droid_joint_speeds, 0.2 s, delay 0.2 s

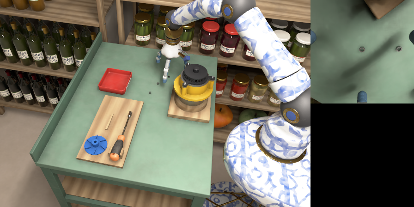R joints 42 53 -2 76 2 50 -66, 475 -384 51, 1 0 -100, 93 38 1, 139, tips 0 -77 147, 68 39 147, -67 38 147. Torso joints 587. Base. Camera 386 595 879, 10 -67 -73, -98 -18 3

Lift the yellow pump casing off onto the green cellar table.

[0.01, -0.48, 0.04, 0.07, -0.05, 0.40, -0.14, 0.08, 0.000, 0.000, 0.000, -0.005, -0.003, 0.000, 0.000, 0.000, 0.000, 0.000, 0.000, 0.000, 0.00]
